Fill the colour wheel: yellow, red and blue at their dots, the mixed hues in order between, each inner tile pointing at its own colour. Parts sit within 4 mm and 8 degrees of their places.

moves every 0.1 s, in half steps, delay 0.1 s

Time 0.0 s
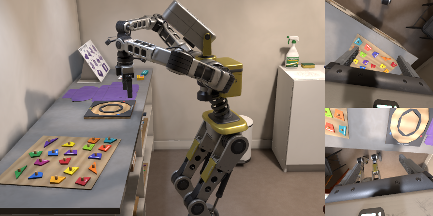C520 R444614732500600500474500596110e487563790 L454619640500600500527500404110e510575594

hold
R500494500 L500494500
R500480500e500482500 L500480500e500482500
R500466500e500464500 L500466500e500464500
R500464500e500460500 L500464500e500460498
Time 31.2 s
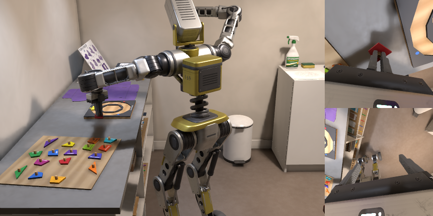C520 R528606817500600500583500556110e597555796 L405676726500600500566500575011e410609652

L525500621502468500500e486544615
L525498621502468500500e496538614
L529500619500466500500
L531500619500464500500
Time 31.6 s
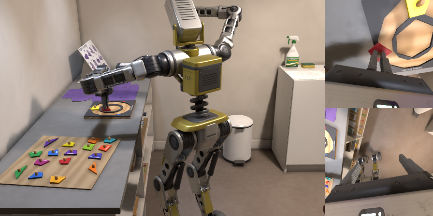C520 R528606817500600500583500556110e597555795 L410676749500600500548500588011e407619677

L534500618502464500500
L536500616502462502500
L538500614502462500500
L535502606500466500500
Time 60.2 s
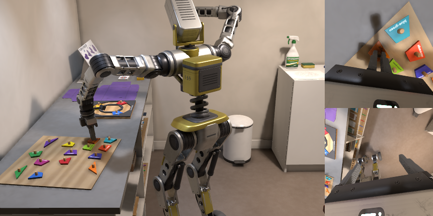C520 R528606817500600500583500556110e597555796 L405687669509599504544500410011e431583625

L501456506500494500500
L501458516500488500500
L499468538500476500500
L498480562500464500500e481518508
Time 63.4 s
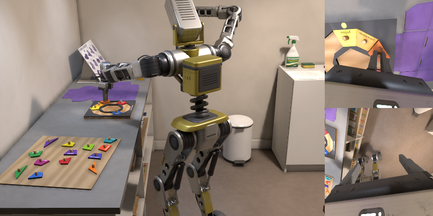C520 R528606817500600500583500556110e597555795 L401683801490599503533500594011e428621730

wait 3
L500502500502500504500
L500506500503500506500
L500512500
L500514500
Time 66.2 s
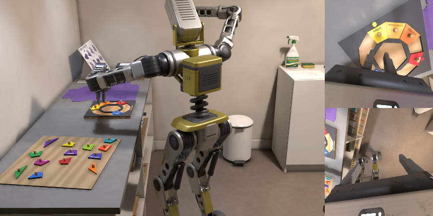C520 R528606817500600500583500556110e597555796 L399677770492599509571500571028e408622693

L503500374498544498500
L507500374498542498500
L509502376496542498500
L511502377496544498500
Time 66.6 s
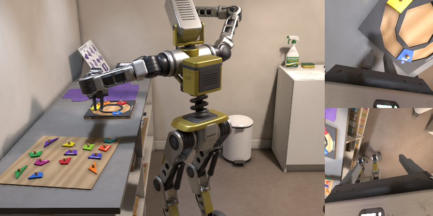C520 R528606817500600500583500556110e597555796 L400677742495599510590500544028e407615665

L515500375498544498500
L519500375498542500500
L521500375498542500500
L523500376498542500500
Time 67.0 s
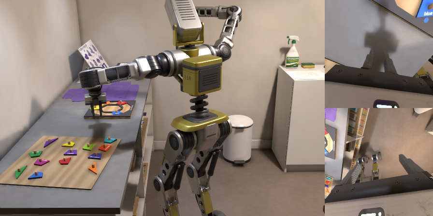C520 R528606817500600500583500556110e597555796 L404677714499600509599500512028e415601641

L525500376496542500500e568424434
L529500378496542500500e573430444
L531502378498544500500e576430455
L535504379498544500500e577434465
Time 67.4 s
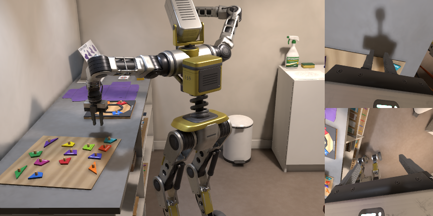C520 R528606817500600500583500556110e597555796 L409677690501600507599500484028e430583626

L537506385498542500500e573446474
L536508393498540500500e564458482
L533512407498536500500e549470486
L525518426498530502500e533484491
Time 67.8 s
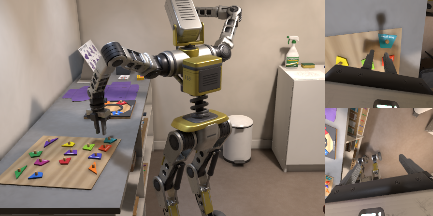C520 R528606817500600500583500556110e597555795 L418678661503600506587500450028e446570620

L519518447498522500500
L511516469498514500500
L505512484498508500500
L503506494
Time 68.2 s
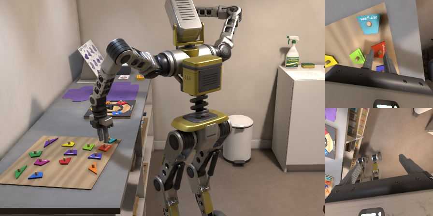C520 R528606817500600500583500556110e597555796 L422682649503600504577500436028e451568618

L500502498500500500500
L500500500
hold
hold
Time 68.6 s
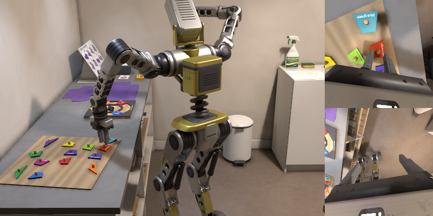C520 R528606817500600500583500556110e597555796 L422683648503600504576500435028e451569618

L500510500
L500520500
L498522500
L498518500
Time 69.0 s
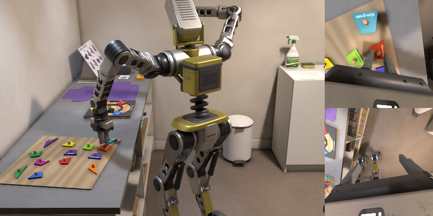C520 R528606817500600500583500556110e597555795 L422686648504600504576500435028e449570619

L500512500
L500506500500500500472
hold
hold
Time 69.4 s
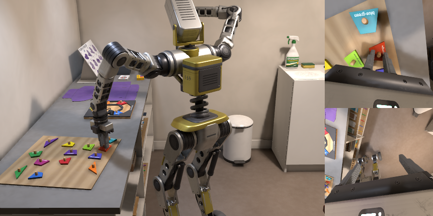C520 R528606817500600500583500556110e597555795 L422688648504600504576500435011e447571619

hold
L500498500
L500482500
L500462500
L499454506500496500500
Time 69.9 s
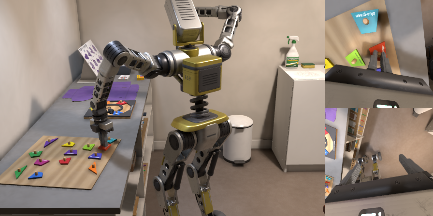C520 R528606817500600500583500556110e597555795 L422686648503600504576500435011e448570619

L495458516500492500500
L487470535500484500500e504496500
L479482556500476500500
L471490580500470500500
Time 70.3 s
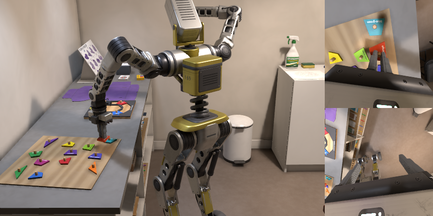C520 R528606817500600500583500556110e597555795 L420677654503600504582500442011e452566619

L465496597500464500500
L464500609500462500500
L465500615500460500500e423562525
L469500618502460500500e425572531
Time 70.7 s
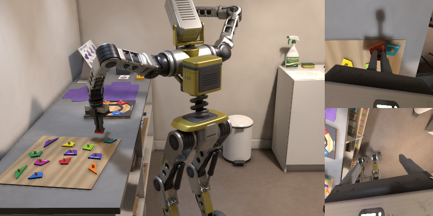C520 R528606817500600500583500556110e597555795 L413676676502600504594499466011e439573623

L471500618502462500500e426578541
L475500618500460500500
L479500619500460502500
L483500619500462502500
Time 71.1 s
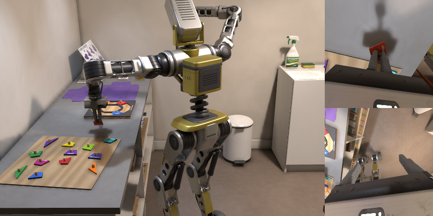C520 R528606817500600500583500556110e597555795 L407676699501600505600499492011e422591633

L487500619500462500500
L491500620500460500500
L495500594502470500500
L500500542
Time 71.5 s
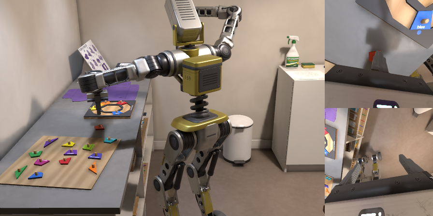C520 R528606817500600500583500556110e597555795 L404676728500600505597499525000e410610652

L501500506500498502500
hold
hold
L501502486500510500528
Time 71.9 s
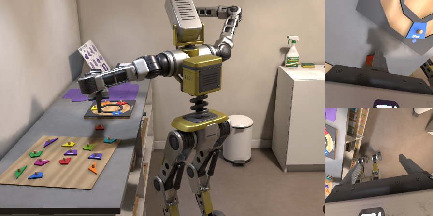C520 R528606817500600500583500556110e597555795 L404676731499600505596500527000e409613657

L503506470500522500500
L504512454500536500500
L503516442500544500500
L503522442500542498500
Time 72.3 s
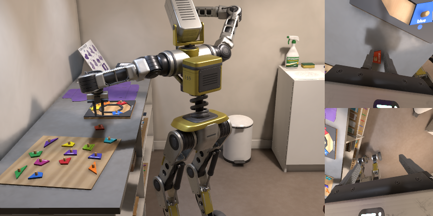C520 R528606817500600500583500556110e597555796 L404677725499600505599500512028e410610652

L504526452502534498500
L503526470502522500500
L501522484500512500500
L501514492498506500500
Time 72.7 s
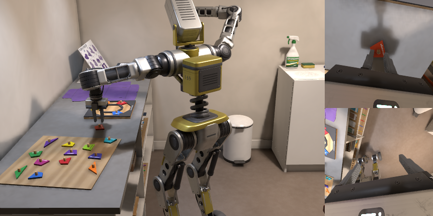C520 R528606817500600500583500556110e597555796 L405683715501600506599500486028e413604644

hold
hold
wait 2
L498510502
L498520502
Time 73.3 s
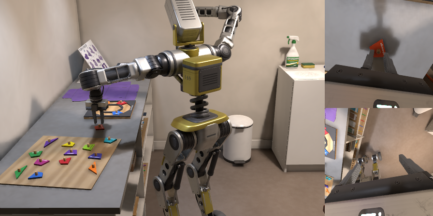C520 R528606817500600500583500556110e597555796 L405684714501600505599500483028e413604644

L500522502
L502518500
L500512500
L498506500502500500472
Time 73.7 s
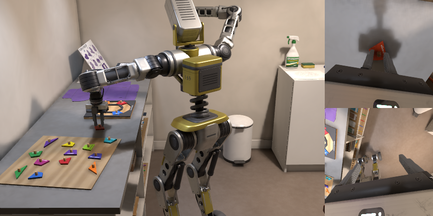C520 R528606817500600500583500556110e597555796 L405688714501600505599500483028e413606645

L500502500
hold
L500500500
L500498500
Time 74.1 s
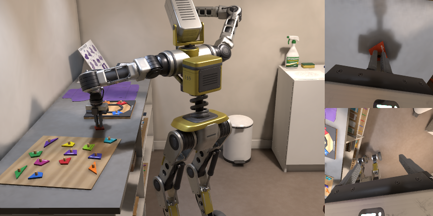C520 R528606817500600500583500556110e597555796 L405689714501600506599500483011e413606645

L500478500
L500458500
L501450506500496500500
L501452516498492500500
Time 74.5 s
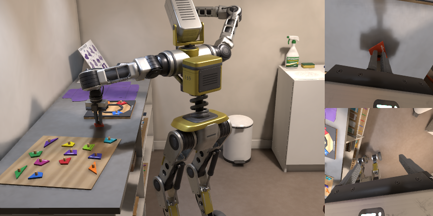C520 R528606817500600500583500556110e597555796 L405683714501600506599500484011e413604644

L503464536498484500500
L507478559500474500500
L509488583500466500500
L509496603500460500500
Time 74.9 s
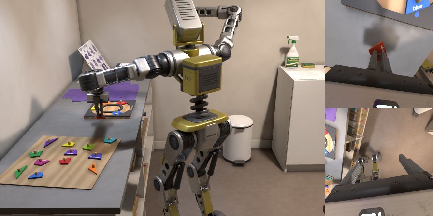C520 R528606817500600500583500556110e597555796 L406676724500600505600500499011e411608648

L510500613500458500500
L509500617500458500500e488546611
L511500618502458502500
L511498618502458502500
